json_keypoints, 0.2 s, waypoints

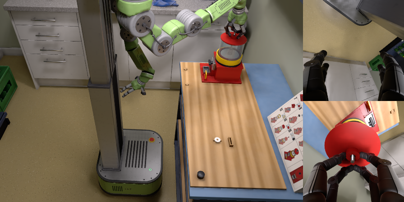R 581 188 1132, 15 21 -97, -85 52 -1, 28, tips 19 -23 146, 18 21 146, -18 5 145, -18 -6 145. L -2 257 611, -44 24 -87, -80 -55 25, 126, tips 18 74 147, 18 -74 147, -18 -74 147, -18 74 147. Base. Camera 176 -1183 1939, -2 71 -70, 100 4 1
{"right": {"points": [563.4, 162.5, 1248.2, 601.5, 175.5, 1132.6, 560.3, 200.6, 1131.9], "thumb": [18.6, -23.1, 146.0], "index": [18.4, 21.1, 146.0], "middle": [-18.4, 5.2, 145.1], "ring": [-18.4, -5.5, 145.1]}, "left": {"points": [50.7, 228.2, 715.5, -60.0, 217.0, 629.8, 56.6, 297.0, 593.1], "thumb": [18.4, 74.0, 146.6], "index": [18.4, -74.1, 146.5], "middle": [-18.4, -74.1, 146.5], "ring": [-18.4, 74.1, 146.5]}, "base": [0.0, 0.0, 0.000]}

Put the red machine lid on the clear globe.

{"right": {"points": [563.1, 159.3, 1244.1, 593.3, 177.3, 1128.2, 564.7, 194.6, 1128.3], "thumb": [18.6, -9.5, 141.9], "index": [18.4, 1.9, 139.0], "middle": [-18.4, -11.0, 136.8], "ring": [-18.4, 10.2, 137.2]}, "left": {"points": [50.8, 227.1, 715.5, -59.9, 216.1, 629.6, 56.4, 297.0, 593.7]}, "base": [0.0, 0.3, 0.000]}
